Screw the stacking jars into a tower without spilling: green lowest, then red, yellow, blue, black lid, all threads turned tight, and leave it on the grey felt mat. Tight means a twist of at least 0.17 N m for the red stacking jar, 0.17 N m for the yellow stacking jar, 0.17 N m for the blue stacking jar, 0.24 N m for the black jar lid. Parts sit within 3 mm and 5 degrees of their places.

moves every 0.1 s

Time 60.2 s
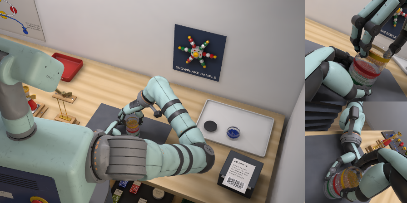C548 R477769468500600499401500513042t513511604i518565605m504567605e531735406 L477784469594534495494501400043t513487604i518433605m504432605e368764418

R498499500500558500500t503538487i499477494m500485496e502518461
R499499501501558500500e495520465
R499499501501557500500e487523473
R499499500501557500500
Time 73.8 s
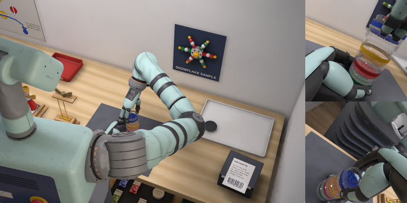C548 R478759468500600500437500422042t513511605i517565605m503566606e525723426 L477784469594534495495501400043t514487604i518433606m505432605e368763418

Rt503533491i500479495m501487497
Rt502528493i500483496m501489497
Rt501523495i499486497m501491498
Rt501521496i499488498m501492498
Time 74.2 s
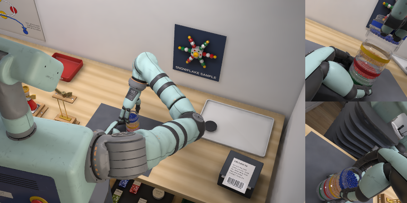C548 R478759468500600500437500422042t513511605i518565605m503566606e525723426 L477784469594534495495501400043t514487604i518433606m505432605e368763418

Rt501518497i499489498
Ri500490498m500493498
Rt501521496i500488498m500492498
Rt502527494i499484497m500490498
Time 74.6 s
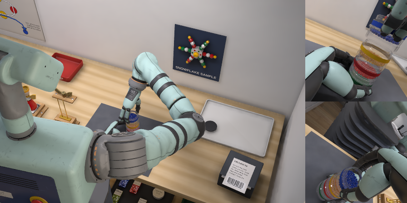C548 R478759468500600500437500422043t513511604i518565605m503566605e525723426 L477784469594534495495501400043t514487604i518433606m505432605e368763418

Rt503534491i499479495m501487497
Rt503536489i499477494m501486496
Ri499478494
Rt503534490i499479494m501487496
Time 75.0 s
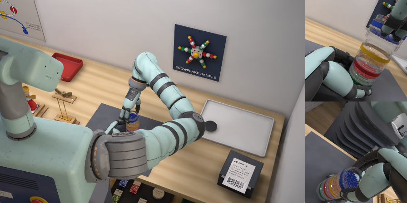C548 R478759468500600500437500422042t513511604i518565605m503566606e525723426 L477784469594534495495501400043t514487604i518433606m505432605e368763418

Rt503531492i499481496m501488497
Rt502528493i500483496m500489497
Rt502524495i500486497m500491498
Rt501521496i499488498m500492498
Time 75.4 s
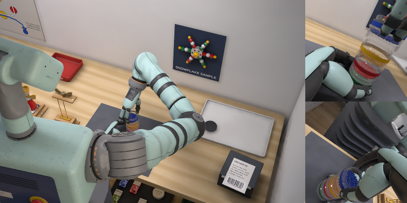C548 R478759468500600500437500422042t513511605i518565605m503566606e525723426 L477784469594534495495501400043t514487604i518433606m505432605e368763418

R499499500t501519497i499489498
R499501500t501518497i499489498m501493498
R500503500t501519497m501492498
R500504500t501526495i499485497m501490498
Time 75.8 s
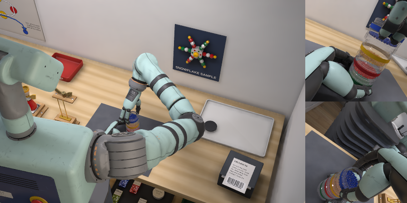C548 R478761469500600500437500422043t513510604i518565605m503566605e525724426 L477784469594534495495501400043t514487604i518433606m505432605e368763418

R499503500500510500500t502534491i499480495m501488497
R498501499500525500500t503537488i499477494m501486496
R499500499500539499500e508522473
R499500499500551499500t503536489m500486496
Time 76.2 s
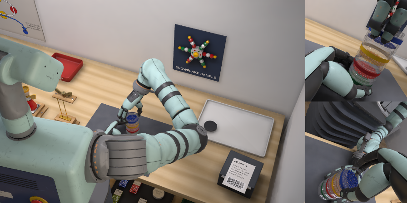C548 R478761468501600500410501457042t513511604i518565605m504566605e527729420 L477784469594534495494501400043t514487604i518433606m505432605e368763418

R498500500500557500500t503534490i499478495
R498501500501558500500t503531492i499481496m500488497e506526457
R499501500501558500500t502526494i500484497m501490498
R499500501501559500500t501521496i500487498m501492498e497522463
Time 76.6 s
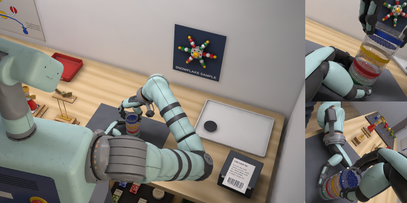C548 R477762469501600499409501542042t513511605i518565605m503566605e530739402 L477784469594534495494501400043t513487604i518432606m505432605e368763418

R499500501501558500500t501518497i500489498
R499501501501558500500t501516498i499490499m500493499e485521478
R499501501501558500500t501517498e475525488
R500500501501559500500t502525495i499486497m500491498
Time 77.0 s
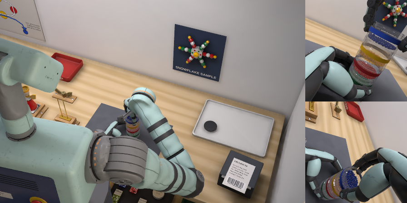C548 R477762469500600499475501597043t513510605i518565606m503566605e523748393 L477784469594534495495501400043t513487604i518432606m505432605e368763418

R500500501501554499500t503534491i499480495m500488497e457525502
R500500501501544499500t503536489i499478494m500487496
R500500500500529499500t501518497i499490498m500494499
R500500499t500499500i500501500m500501500
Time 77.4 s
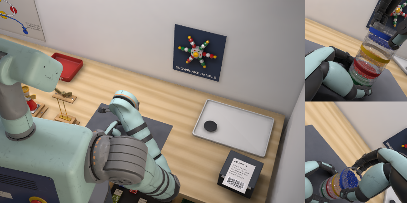C548 R477762470499600500528500596042t513510605i518565605m503566605e506757395 L477784469594534495494501400043t513487604i518432606m505432605e368763418

Rt500499500i500502500
Rt500498500i500502500m500502500
R500499499500491500500t500498500i500502500m500502500
R500499499500476500500t500497500i500503500m500504500
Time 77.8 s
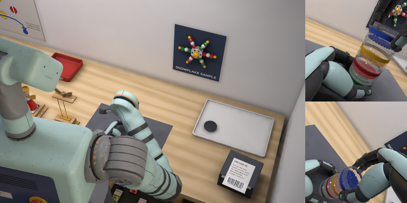C548 R477762470500600499519500598048t513507604i518568605m503569605e507757395 L477784469594534495494501400043t513487604i518433606m505432605e368763418

R500499499500461500500t500496500i500506500m500505500
R500499498500449500500t500498500
R500498498500444501500e540473500
R499497498500442501500t500501500e527476508
